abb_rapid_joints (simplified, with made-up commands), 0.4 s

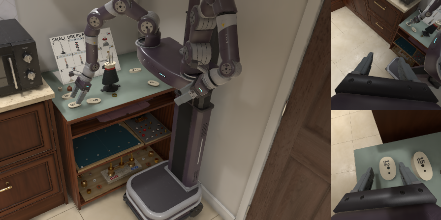R joints 43 57 55 66 134 31 3, 402 -399 850, 53 1 -85, 0 -100 -1, 71. L joints 70 4 23 120 -141 -68 -152, 252 331 1234, 42 -58 -70, -82 -58 -1, 69. Torso joints 892. Base. Camera 941 1085 1884, -52 -63 -58, -80 59 7
T_ROB_R: MoveAbsJ [43.4,57.2,54.9,66.5,134.2,30.8,3.1], v10, fine, tool0;
T_ROB_R: g_MoveTo 70.8;
T_ROB_L: MoveAbsJ [70.0,4.1,22.8,120.5,-140.5,-68.1,-152.1], v10, fine, tool0;
T_ROB_L: g_MoveTo 69.4;
Set_torso [892.2];
Set_base [0.0,0.0,0.0];

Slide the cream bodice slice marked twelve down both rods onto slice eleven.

T_ROB_R: MoveAbsJ [42.4,65.9,51.6,59.6,133.6,29.8,4.9], v100, fine, tool0;
Set_base [-0.2,0.0,0.0];
